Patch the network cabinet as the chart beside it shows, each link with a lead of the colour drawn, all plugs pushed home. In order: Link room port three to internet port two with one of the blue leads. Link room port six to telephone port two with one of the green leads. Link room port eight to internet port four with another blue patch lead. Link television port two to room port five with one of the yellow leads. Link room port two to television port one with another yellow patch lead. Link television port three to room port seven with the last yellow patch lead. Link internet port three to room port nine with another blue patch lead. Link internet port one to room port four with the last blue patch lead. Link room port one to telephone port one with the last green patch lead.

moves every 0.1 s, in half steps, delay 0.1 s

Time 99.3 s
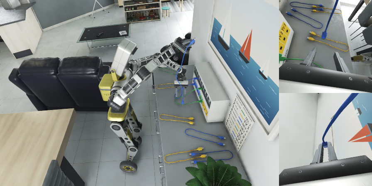C542 R567631495539443428573567486015e490678491 L560760512489571430401500516055e523723608

hold
hold
hold
hold
hold
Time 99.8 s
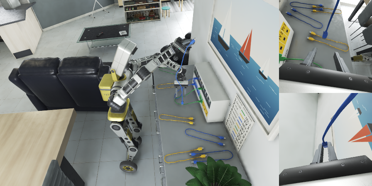C542 R567631495539443428573567486015e490678491 L560760512489571430401500516055e523723608

hold
hold
hold
hold
hold
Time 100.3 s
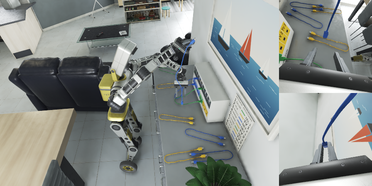C542 R567631495539443428573567486015e490678491 L560760512489571430401500516055e523723608

hold
hold
hold
hold
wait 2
L499502467497496497485
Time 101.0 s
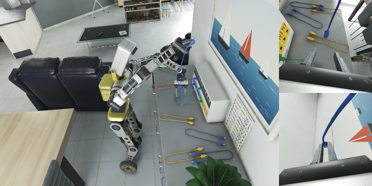C542 R567631495539443428573567486015e490678491 L560760512489571430401500516055e523723608

L498502434495492494500
L495502429496492495500
L498500442497494497500
L498498457
L497498468499498498500
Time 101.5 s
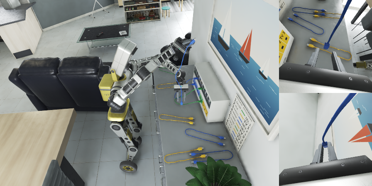C542 R567631495539443428573567486015e490678491 L559761498494569428401504511040e526723598

L499500483
hold
L500500500
L500500500500500500460
hold
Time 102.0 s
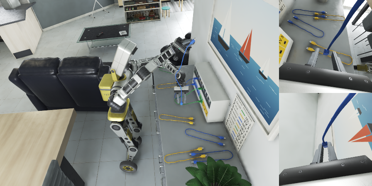C542 R567631495539443428573567486015e490678491 L559761494495569428401504511040e526723597

hold
hold
hold
hold
R500530497512494505500 L500498513508508491500
R502564496526488510500 L501496530517516483500
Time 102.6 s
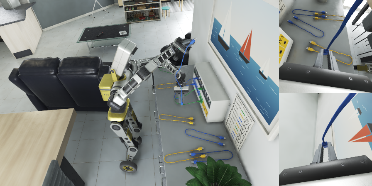C542 R568633495541446427572568490015e490678490 L559761495495571429401506513015e526722597

R502594493538482515500 L500492544527522473500e497456505
R504614492549478519500 L502492553532528466500
R502622493553478521500e509500451 L503492557535530464500
R502624496552478519500e513508450 L503492557534530466500
R502624499552476519500e520520442 L505490556534530466500
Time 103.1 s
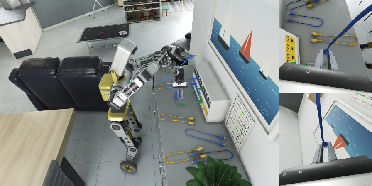C542 R568662493561486422559574533015e492677478 L560758509504587452413527541015e524711600

R502624499553476521500e522528438 L505488556535530464500
R502622499552476522500e512520439 L506488555535530464500
R500622503551476520500e502512439 L507486556533530465500
R498622504552476519500e505524434 L507486556534530466500
R498622504553478521500e513544427 L506486555536530465500
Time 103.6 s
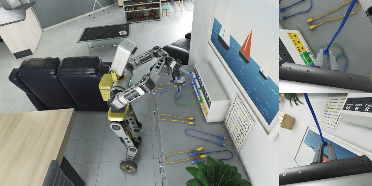C542 R568695494575532443534555576015e495683461 L561755524525594476439534572015e521701604

R498622504552476522500e514560423 L506486555535530464500
R498620507551476520500e509568420 L508484553533530465500
R496618508552476519500e505580421 L506484555533530465500
R496614508551476520500e499590423 L508482553535530464500
R495598507542480517500 L509484552535530464500
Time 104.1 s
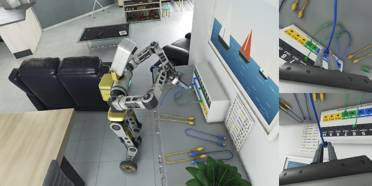C542 R567727496574565483508516598015e497703440 L563751538552585494473522594015e515694610

R497574505533484512500 L512490549534528466500
R498540504519492508500 L525512546530526470500
R498514501 L540534539525522474500
L547554526517514483500
L547562510506506492500e518528490
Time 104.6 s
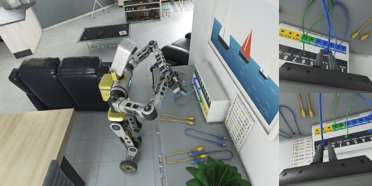C542 R566737497571571499501500600015e496711433 L571756549572570501498502600015e514697616

L545566501502502496500e520528483
L544564500
L541562500
L541556500
L539550497
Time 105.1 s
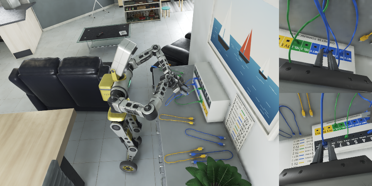C542 R566737497571571499501501600015e496711434 L583773549573569501498501600015e520706611

L536546496
L527538496
L522528498e509512482
L512514498e504504492
Le500500500
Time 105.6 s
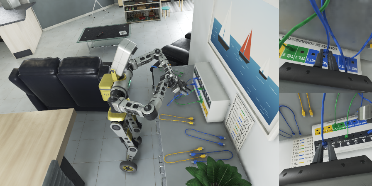C542 R566737497571571499501501600015e496711434 L590781548573569501498501600015e522711606

L500500500
hold
L500500500
L503500500
L514496504
L529494507
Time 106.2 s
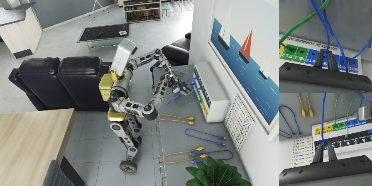C542 R566737497571571499501501600015e496711434 L591781549573569501499501600015e522712606

L534494506
L527498501
L520500499
L516500500
L513500500
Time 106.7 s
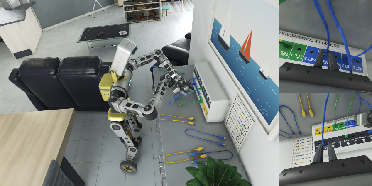C542 R566737497571571499501501600015e496711434 L598781549573569501498501600015e523713605

L511500501
L513500500
L516500500
L518500500
L524500501500502500500e503496487
